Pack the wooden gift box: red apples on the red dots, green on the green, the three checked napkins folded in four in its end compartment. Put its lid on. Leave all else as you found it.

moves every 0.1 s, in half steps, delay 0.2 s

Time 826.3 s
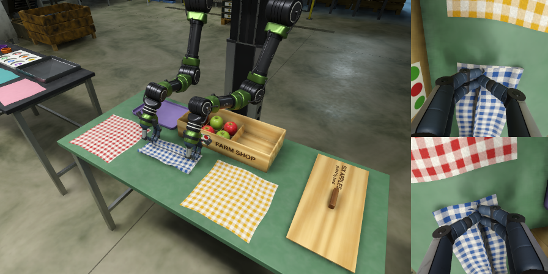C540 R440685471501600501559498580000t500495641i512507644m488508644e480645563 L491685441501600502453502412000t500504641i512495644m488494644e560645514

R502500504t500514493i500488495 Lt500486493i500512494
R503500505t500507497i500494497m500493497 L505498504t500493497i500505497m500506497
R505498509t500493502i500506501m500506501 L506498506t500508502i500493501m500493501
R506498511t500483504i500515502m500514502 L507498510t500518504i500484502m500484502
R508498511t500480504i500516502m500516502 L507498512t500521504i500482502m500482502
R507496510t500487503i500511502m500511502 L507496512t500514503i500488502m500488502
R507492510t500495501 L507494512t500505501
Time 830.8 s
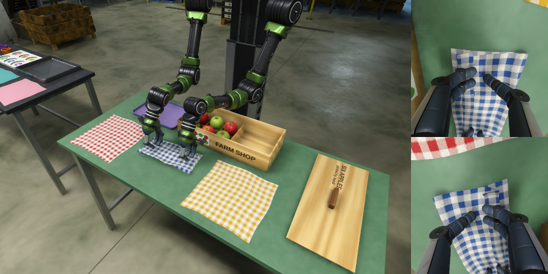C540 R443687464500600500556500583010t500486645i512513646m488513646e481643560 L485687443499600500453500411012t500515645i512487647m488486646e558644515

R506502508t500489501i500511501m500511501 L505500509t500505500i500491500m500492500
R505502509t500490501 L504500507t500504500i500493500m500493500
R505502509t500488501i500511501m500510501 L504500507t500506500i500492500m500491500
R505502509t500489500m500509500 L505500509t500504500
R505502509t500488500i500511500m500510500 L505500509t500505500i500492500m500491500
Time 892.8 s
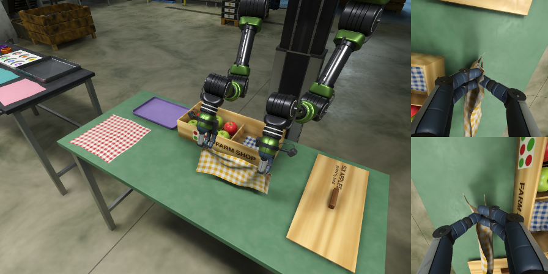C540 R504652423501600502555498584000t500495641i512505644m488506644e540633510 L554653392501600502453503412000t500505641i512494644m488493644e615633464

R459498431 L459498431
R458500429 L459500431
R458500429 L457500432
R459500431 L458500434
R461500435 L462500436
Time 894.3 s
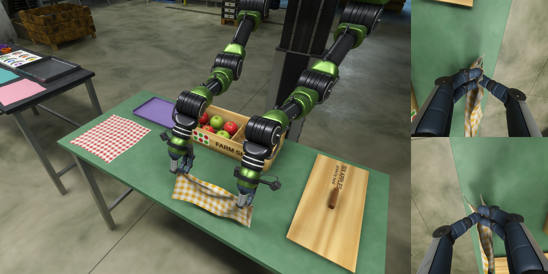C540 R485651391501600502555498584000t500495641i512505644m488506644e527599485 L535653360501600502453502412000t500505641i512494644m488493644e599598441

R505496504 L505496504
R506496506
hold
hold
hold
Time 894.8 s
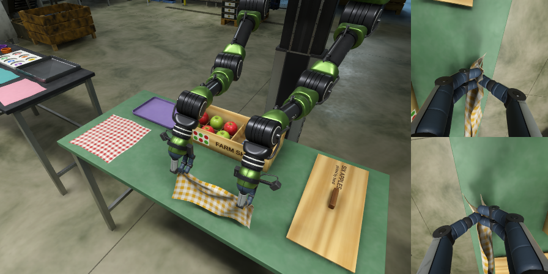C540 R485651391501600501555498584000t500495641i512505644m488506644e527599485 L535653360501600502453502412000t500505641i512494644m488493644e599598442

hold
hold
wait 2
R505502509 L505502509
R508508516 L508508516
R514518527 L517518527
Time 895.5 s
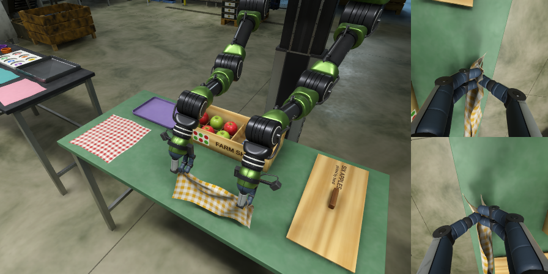C540 R485651391501600502555498584000t500495641i512505644m488506644e527600485 L535653360501600502453502412000t500505641i512494644m488493644e599598442

R520528534 L521522536
R524532541 L526530541
R527536542 L527532542
R525536543 L527534542
R524538541 L524534541
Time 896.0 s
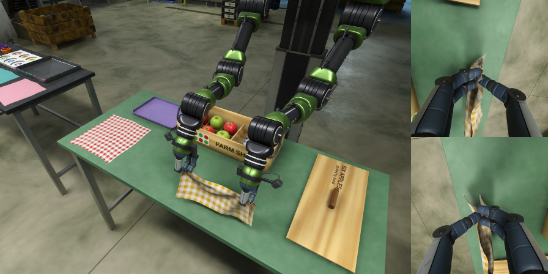C540 R488656396501600501555498584000t500495641i512505644m488506644e530609490 L538657365501600502453502412000t500505641i512494644m488493644e602609446

R523538540 L523536540
R522538538 L523536540
R522536538 L524536537
R522536538 L522536538
R521536536 L521536536
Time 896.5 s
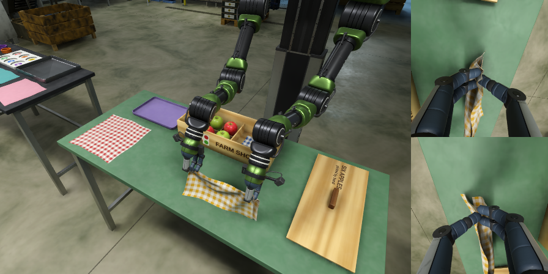C540 R493664404501600501555498584000t500495641i512505644m488506644e534621498 L543665374501600502453502412000t500505641i512494644m488493644e607621454

R521538536 L521536536
R521538536 L521534536
R521538536 L521536536
R523536535 L522536538
R523536535 L524536537
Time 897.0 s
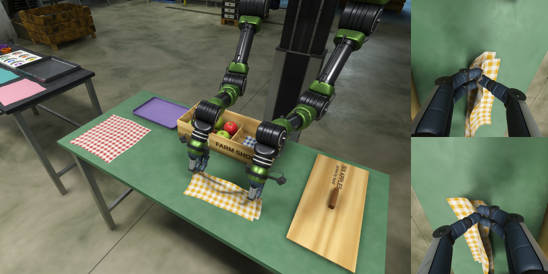C540 R498673412501600501555498584000t500495641i512505644m488506644e538630506 L548673381501600502453502412000t500505641i512494644m488493644e613630461

R523534535 L524534537
R522534538 L523532535
R523530540 L522526538
R523524540 L523522540
R523518540 L523516540
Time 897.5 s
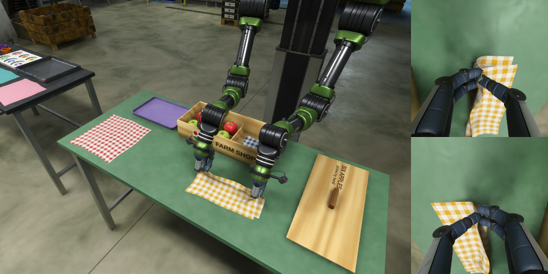C540 R503681419501600501555498584000t500495641i512505644m488506644e541637514 L552681389501600502453502412000t500505641i512494644m488493644e618637468

R523512540 L524512537
R520508534 L520506533
R516504526 L516504526
R508500516
hold
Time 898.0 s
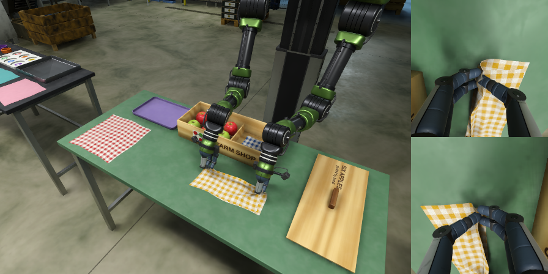C540 R508685428501600501555498584000t500495641i512505644m488506644e545642523 L557685397501600501453502412000t500505641i512494644m488493644e624642475

L502498504
hold
hold
L501498502
hold
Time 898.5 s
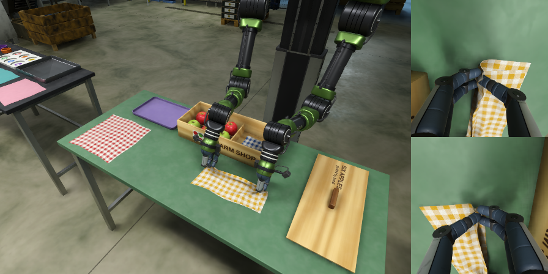C540 R508685430501600501555498584000t500495641i512505644m488506644e546643524 L558685399501600502453502412000t500505641i512494644m488493644e625643476

R500498500 L500498500
L499500498
hold
hold
L501498502
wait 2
Rt500511494i500491496m500490495 L502498504t500489494i500509495m500510495
R504500503t500497500i500504500m500503499 L503498505t500503501i500496500m500497500
R506500506t500480504i500519503m500518502 L504498507t500520504i500482502m500483502
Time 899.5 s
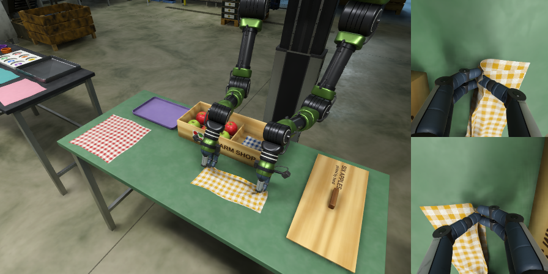C540 R508685429501600501555498584000t500495641i512505644m488506644e546643524 L558685399501600502453502412000t500505641i512494644m488493644e625643476

R506498508t500474505i500523503m500523503 L505498509t500526504i500477502m500478502
R506498511i500520502m500520502 L507498510t500522503
R506498511 L507498510t500511501
R507498512m500504500 L508498511
R509496513 L507498514
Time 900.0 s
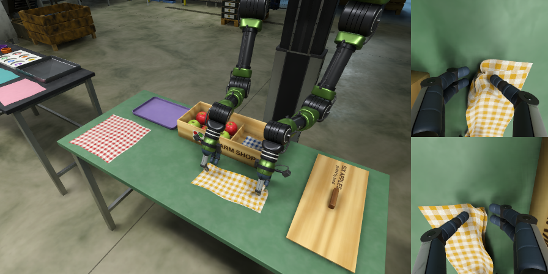C540 R509685430501600501555498584039t500471646i512527647m488528647e546643525 L559685400501600502453502412040t500529645i512472646m488472646e625643477

R510496515 L508496516
R510496515 L508496516
R508494516 L510494515
R508494516 L510494515
R508490516 L510490515
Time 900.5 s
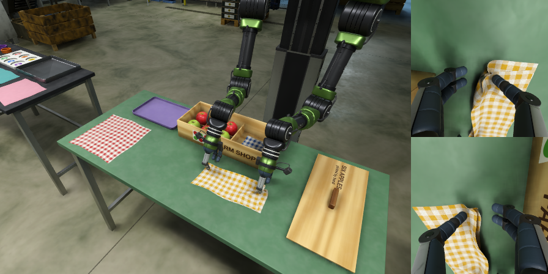C540 R511685433501600501555498584044t500469646i512530647m488530647e547645528 L561685403501600502453502412044t500531645i512470646m488470646e627644479

R509484513 L507484514
R508474511 L507474512
R506466511 L506466511
R505458509 L506458506
R503452505 L505452504
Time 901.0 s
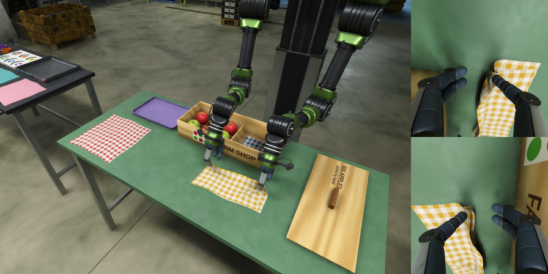C540 R513682436501600501555498584044t500469646i512530647m488530647e548646530 L562682406501600502453502412044t500531645i512470646m488470646e629646481

R502454504 L502454504
R501460502 L501460502
R501476502 L501474502
R501488502
hold
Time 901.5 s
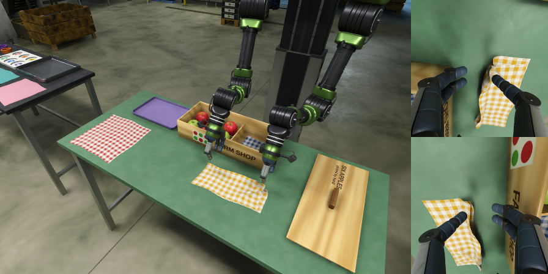C540 R513673437501600501555498584044t500469646i512530647m488530647e548645529 L563673406501600502453502412044t500531645i512470646m488470646e628645480

hold
hold
R499498494t500501499i500499500m500499500 L496500497t500498500i500501500m500501500
R498500483502500499500t500504499i500496500m500496500 L490500489502500499500t500493498i500505499m500505499
R496500466504500498500t500505499i500497500m500497500 L476500476504500498500t500498500i500501500m500501500
R492500450504500498500t500510497i500493498m500493498 L465502464505500497500t500492498i500506499m500506499
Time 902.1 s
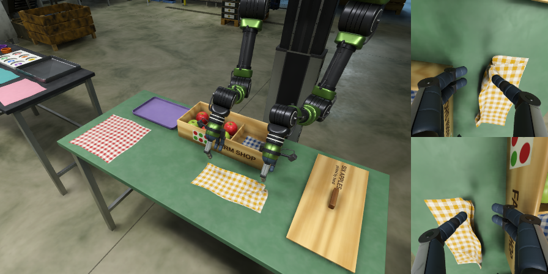C540 R513672436501600502555498584043t500469646i512530647m488529647e548645528 L562672406501600502453502412043t500530645i512470646m488470646e627645479

R488502439505500497500t500504500i500495500m500495500 L457502457505500497500t500499501i500502501m500502501
R487502432505500497500t500503501m500496500 L453504455505500497500t500497501i500504501m500504501
R489508436505500497500t500501502i500497501m500497501 L456510455505500497500t500498501i500503501m500503501
R490516442504500498500t500503501i500496501m500496501 L461520460505500497500t500496500i500505500m500505500
R490528455503500496500t500505499i500496499m500496499 L472530469t500498499i500502499m500502499
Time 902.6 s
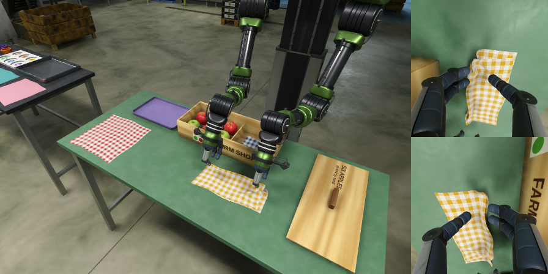C540 R510673424503600506555493584029t500477645i512523646m488523646e544639517 L554673397503600506453507412032t500524645i512475647m488475647e619639471

R490538469t500502500i500498500m500498500 L480538479t500491497i500507498m500507498
R492544481i500499500 L488544486t500498500i500502500m500502500
R494546489 L493542490t500495499i500505499m500505499
R497540495 L497538495t500503502i500499501m500499501
R498530496 L499530498t500496499i500504499m500504499
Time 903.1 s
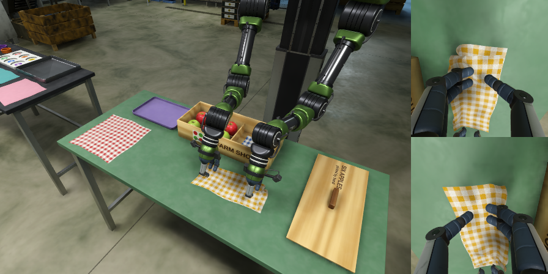C540 R508681415505600508554490583022t500480645i512519647m488519647e542632508 L548681391505600508453509412020t500518644i512481646m488481646e614633465

R499522498 L500522500t500503501i500499501m500499501
R500514500t500498500i500502500m500502500 L501514502t500505501i500496501m500496501
R502508504498500501500 L502508504
R504502507496500502500t500495500i500504500m500504500 L504502507498500501500t500505500i500495500m500495500
R505502509t500494500 L505502509t500505500i500496500m500496500
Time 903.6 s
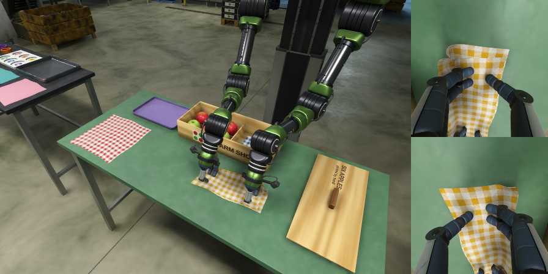C540 R508687414505600508554491583023t500480645i512520647m488520647e541632507 L548687390504600508453509412023t500520645i512481647m488481646e613632464

R505502509499500503500t500493500i500503500m500503500 L505502509496500502500t500506501i500496500m500496500
R505502509499500503500t500492501i500504500m500504500 L506500506t500507501i500496500m500496500
R505502509t500492501i500504500m500504500 L506500506t500508501i500496500m500496500
R505502509498500501500t500491501i500505500m500505500 L506500506t500509500i500496500m500496500
R505502509t500491501i500504500m500504500 L505502509498500501500t500509500i500496500m500496500
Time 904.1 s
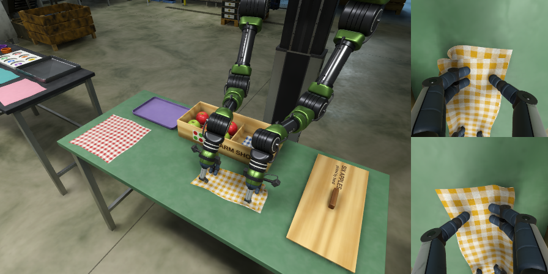C540 R508687416503600506555494584035t500473645i512525647m488525647e542634510 L549687392503600506453507412035t500526645i512475647m488475647e615634466

R505502509t500491500i500505500m500504500 L505502509t500509500i500496500m500496500
R506502508500500500500t500492500i500505500m500505500 L505500509t500508500i500495500m500495500
R506502508t500492500i500504500m500505500 L506500506t500508500i500495500m500495500
R505502509t500492500i500505500m500506500 L506500506500500500500t500508500i500494500m500494500
R505502509500500500500i500504500 L506500506
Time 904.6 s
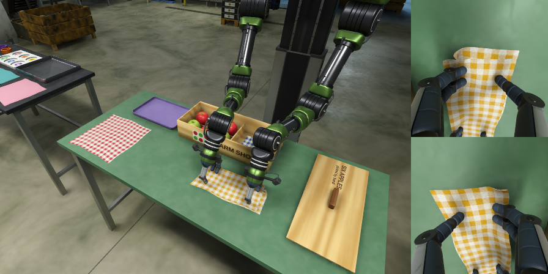C540 R509687417503600504555495584052t500463645i512532647m488531647e543635512 L549687393503600505453506412052t500537645i512469647m488469647e616636468

R506502511t500493500i500506500m500505500 L505500509t500506500i500495500m500495500
R506502511t500495500 L505500509498500501500
R505502509500500500500t500495500i500505500m500505500 L505500509t500505500i500495500m500495500
R505502509i500504500 L504500507
R506502508t500496500i500505500m500505500 L504500507t500504501i500495500m500495500
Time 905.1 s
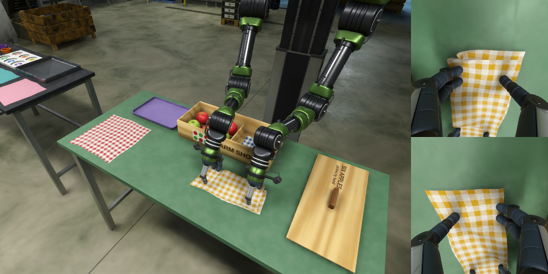C540 R510687418502600504554496584066t500454645i512538647m488538647e544637514 L550687394502600504452505412067t500545645i512462647m488462647e617637469

R506500508500500500500m500504500 L504500507i500495500m500496500
R505500509t500496500i500505500m500505500 L506500508t500504500i500492500m500495500
R505500509m500504500 L506500508i500493500m500495500
R505500509t500496500i500505500m500505500 L506500508500500500500t500505500i500494500m500494500
R506500508500502500500 L504500507i500497500
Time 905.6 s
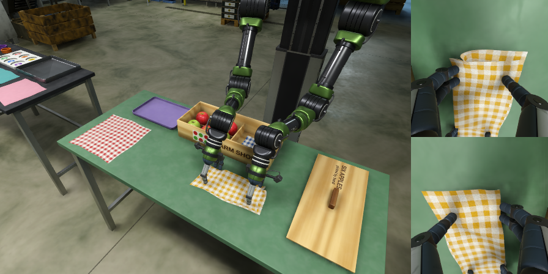C540 R511687420502600503554496584078t500449645i512545647m488544647e545638515 L551687396502600504452504412078t500550645i512455647m488456647e618638471

R506500508t500496501i500505500m500505500 L504500507t500505500i500496500m500495500
R505500509 L504500507t500503500
R504500507500500500500t500496501i500505500m500505500 L505500509t500505500i500496500m500495500
R504500507t500497500 L505500509i500497500
R504500507 Lt500502500
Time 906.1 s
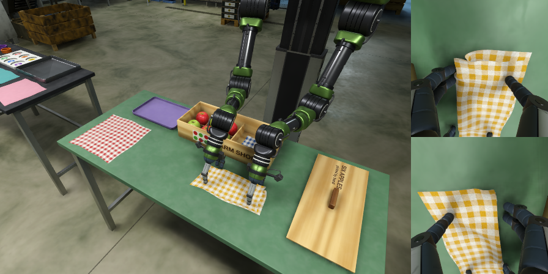C540 R512687421502600503555497583090t500444646i512551647m488550647e545639517 L552687397502600503452504412090t500556645i512449647m488449647e619639472

R504502507500500500500t500500499 L503500505
Lt500499500
Rt500503500 Lt500498500
Lt500497500
Rt500504501 Lt500496500
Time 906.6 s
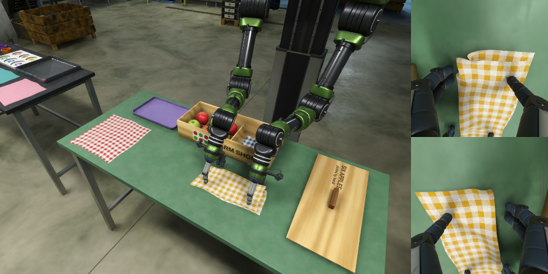C540 R512687422502600502555497584095t500441645i512553647m488553647e546640518 L552687398502600503452504412096t500559645i512447647m488446647e620640473

hold
Rt500503501 Lt500497500
R501498502t500503501 L503498501
R501494502 L503494501
R501490502t500503500 L501488502498500501500t500498501
R501478502 L501478502
R500468500t500500499 L501468502t500501500
R500460500t500498500 L500460500
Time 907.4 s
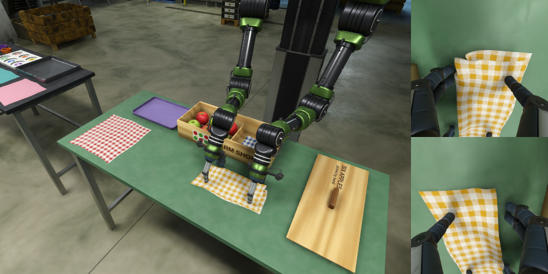C540 R512686422502600502555497584090t500446646i512553647m488553647e546640518 L552686398502600503452504412091t500554645i512447647m488446647e620640473

R499456498t500498500 L499456498
R498460496 L498460496
R498466496 L498466496
R499478498 L499478498
hold
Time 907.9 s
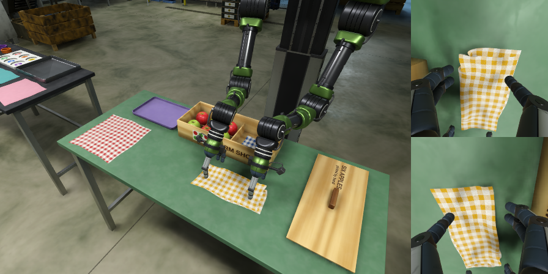C540 R512679422502600502555497583091t500445646i512553647m488553647e545639517 L552679398501600503452503412092t500555645i512447647m488446647e619639472

hold
hold
hold
R503498501500502500500i500501500m500501500 L506494499500498500500t500497500i500501500m500501500
R502496499500506500500t500498500i500502500m500502500 L512486496t500491500i500506500m500506500
R505494497500512500500 L523474492498496501500t500495500i500504500m500504500
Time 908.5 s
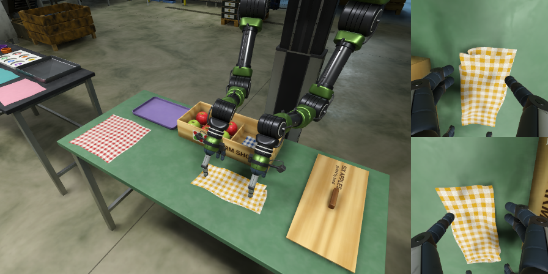C540 R512676421502600503555497583091t500445646i512553647m488553647e545638516 L552676397501600503452503412092t500555645i512447647m488446647e619638471

R508492494498518501500t500497500i500503500m500503500 L533464489496494502500t500492500i500508500m500508500
R509490491499526503500 L543458486496492502500i500510500m500511500
R512488489499534503500t500497500i500504500m500504500 L548458484496492502500t500491500i500512500m500512500
R513486486499540503500 L553464481498492501500t500497500i500502500m500502500
R514486484498542501500t500497500i500504500m500504500 L557470479500492500500t500491499i500505499m500504499
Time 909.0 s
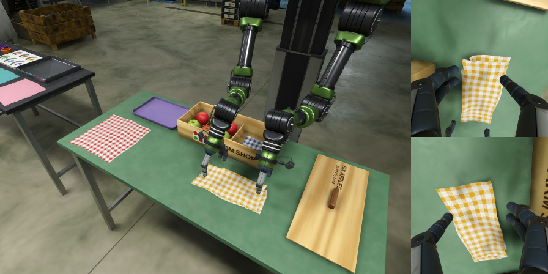C540 R513675420502600502565497576097t500442646i512556647m488556647e546637514 L558669394500600501456501410071t500545645i512457647m488457647e621639471

R517490484498544501500 L559476478500492500500t500497500i500503500m500503500
R518492483498544501500t500497500m500503500 L557482479500490500500t500495500i500505500m500509500
R519498485498544501500 L545488483t500495500i500505500m500505500
R519502485500544500500t500498500i500502500 L532492488499494498500t500495500i500505500m500505500
R520506487500544500500 L518496495t500495500i500505500m500504500
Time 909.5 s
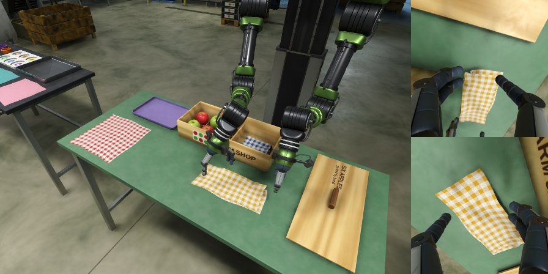C540 R516673416501600500586499551105t500438646i512561647m488561647e548634509 L570664389500600501462500407056t500537645i512464647m488465647e625640470

R520508487500546500500t500498500i500502500m500502500 Li500503500
R522508486500544500500 Lt500489498i500509499m500509499
R522508486500544500500t500498500i500502500 Lt500497500i500503500m500503500
R522510486500544500500 Lt500502500i500500501m500499500
R522510486501544502500t500499500m500502500 Lt500505501i500497500
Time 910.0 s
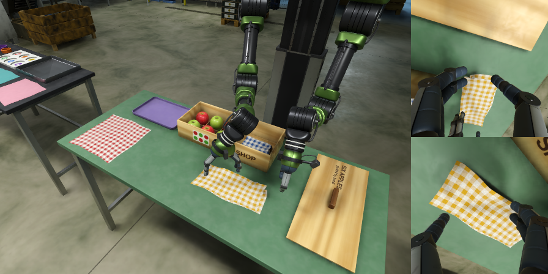C540 R521675412502600500598499519110t500436646i512563647m488563647e550629502 L573663388500600500464501407038t500527644i512472646m488473646e626640469

R522510486500544500500 Li500498500
R520510487500544500500t500499500i500501500
R519508490500540500500
R518508491500534500500
R512518493500524500500
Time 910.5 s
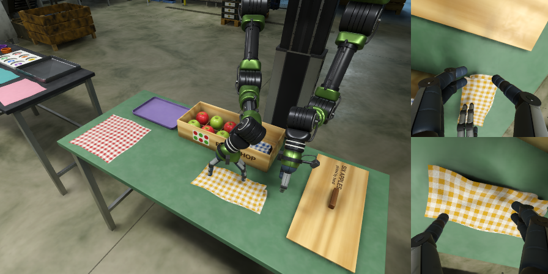C540 R525677409501600500599499488114t500434646i512564647m488565647e552621493 L573663388500600500464501407044t500531645i512470647m488470646e626640469

R508528498500516500500
R503534501
R501532502
R500528504
R500522504
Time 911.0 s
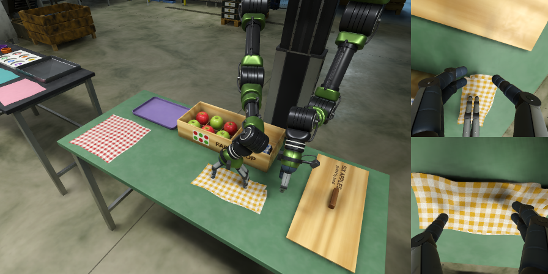C540 R528683407501600500595499470115t500433646i512565647m488565647e552613488 L573663388500600500464501407044t500531645i512470647m488470646e626640469

R499516503
R500512504
R500506504
hold
R500504504m500500499
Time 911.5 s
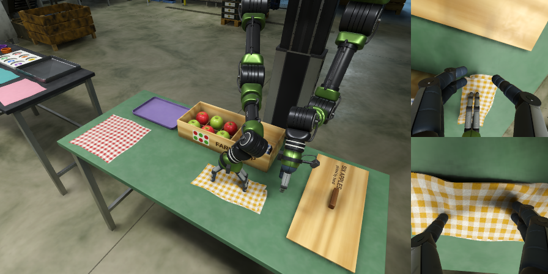C540 R527687407501600500595499470115t500433646i512565647m488565647e552611486 L573663388500600500464501407044t500531645i512470647m488470646e626640469

Rt500501500i500500499
hold
hold
R500504504499492498500
R500502504499486498500
R497502504499478498500t500502501
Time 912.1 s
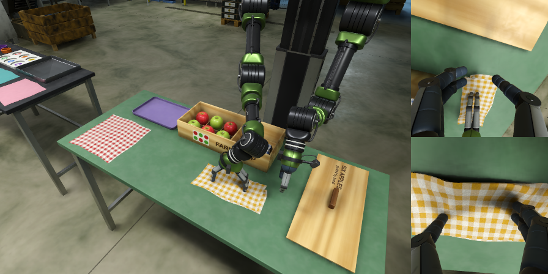C540 R528687407500600500595500470115t500433645i512565646m488565646e552610486 L573663388500600500464501407044t500531645i512470647m488470646e626640469

R497502504501474497500
R498504501501470497500
R497504499499468498500
R496504497499466498500
R494504497499464498500
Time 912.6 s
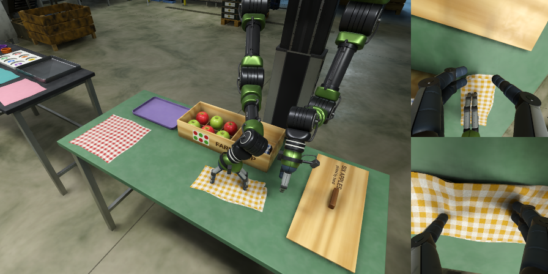C540 R527687406501600500599499485115t500433645i512565646m488565646e553615489 L573663388500600500464501407044t500531645i512470647m488470646e626640469

R493504495499462498500t500502501
R492504493499460498500
R492504493501458497500
R491504491501456497500i500500501m500500501
R490504489501456497500t500503500
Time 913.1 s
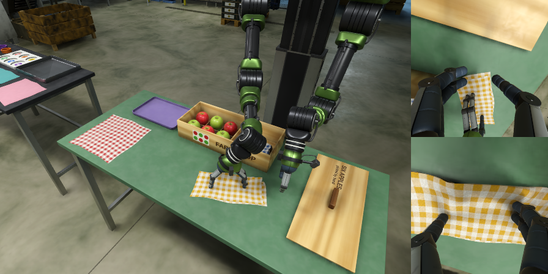C540 R526687405500600500599500512115t500433646i512565646m488565646e552619492 L573663388500600500464501407044t500531645i512470647m488470646e626640469

R490504489499456498500
R491504491499456498500t500502500m500499500
R491504491499454498500i500499500
R489504492501454497500
R492504493502456499500t500500501
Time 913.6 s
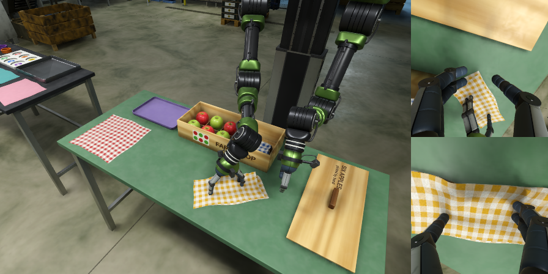C540 R524687402500600500590500543114t500435645i512566647m488566647e551622495 L573663388500600500464501407044t500531645i512470647m488470646e626640469

R493504495502458499500
R495504496500458500500t500499500
R495504498499460498500
R497504499501460497500
R498504501501462497500
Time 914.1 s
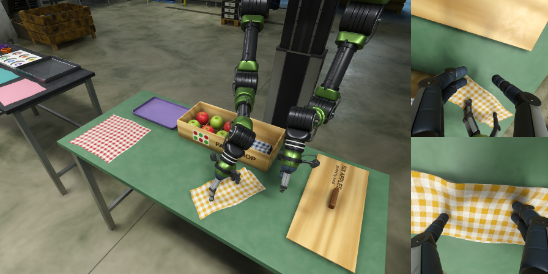C540 R522687400500600501574499567114t500434646i512565647m488565647e549624497 L573663388500600500464501407044t500531645i512470647m488470646e626640469

R499504503502464499500
R500504504502468499500
R501504506502470499500
R501504506502474499500t500502501
R502502504500476500500
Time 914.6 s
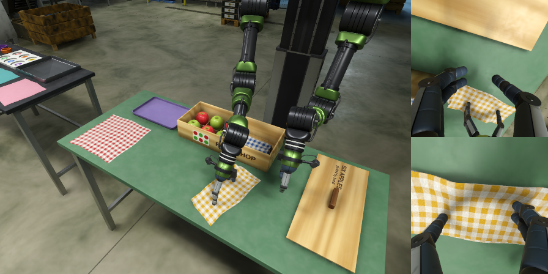C540 R521687399500600501551499586116t500433645i512566647m488565647e547625499 L573663388500600500464501407044t500531645i512470647m488470646e626640469

R502502504
hold
hold
R500504504502498499500
hold
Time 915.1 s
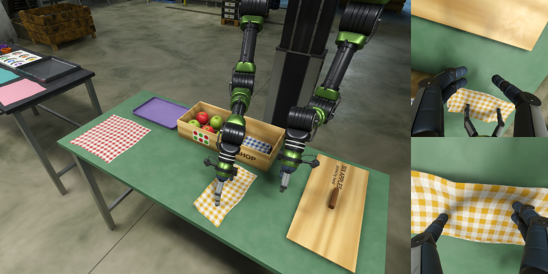C540 R521687399500600500538500593115t500433646i512566647m488565647e546626500 L573663388500600500464501407044t500531645i512470647m488470646e626640469

hold
R502500504t500502500 L494500501
R502496504 L486502503500502500500
R502490504 L475504504500504500500
R502482504t500503500i500497500m500497500 L469504505500506500500
R500476504t500508502i500493502m500493502 L466504504
R500474504t500503500i500497500m500497500 L464506505500504500500
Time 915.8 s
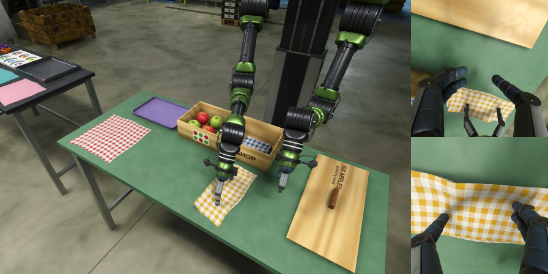C540 R522687399500600501537499593113t500435646i512565647m488565647e546626500 L571664388501600501463501407044t500531645i512470647m488470646e625640469

R500476504t500503500i500498500m500497500 L464506505500506500500
R499476503t500510501i500493501m500493501 L464506505
R497478504500502500500t500503499i500497499m500497499 L464506505501506502500
R497482506500504500500t500502499i500497499m500497499 L463506506
R494486510500506500500t500500499i500498499m500498499 L463506506500506500500
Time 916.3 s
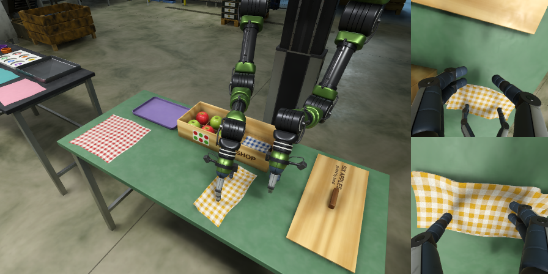C540 R521682399500600501537499593100t500442646i512560647m488559647e546627500 L563666389501600501459501409044t500531645i512470647m488470646e622638468

R492490511500508500500t500504500i500496500m500496500 L464506505
R490492512500508500500t500504500i500495500m500495500 L464506505500506500500
R490494512500508500500i500497500m500497500 L465506507500506500500
R492496511502510499500t500511500i500491500m500491500 L465508507500506500500
R491496509502510499500t500505500i500495500m500495500 L466506504500506500500
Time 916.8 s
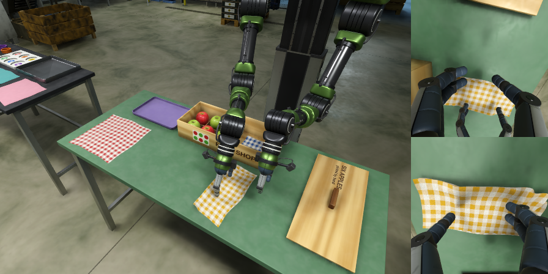C540 R520679400500600501541499591090t500447646i512554647m488554647e546627501 L556667390501600501456502410044t500531645i512470647m488470646e618636467

R491496509500508500500t500504500i500495500m500495500 L466508504
R490496512500508500500t500504500i500497500m500497500 L466510504501506502500
R490496512500508500500t500512499i500490500m500490500 L469512505
R490494512500510500500t500505500i500495500m500495500 L469512505500506500500
R492496511500508500500t500502500i500495500m500495500 L472514506500506500500
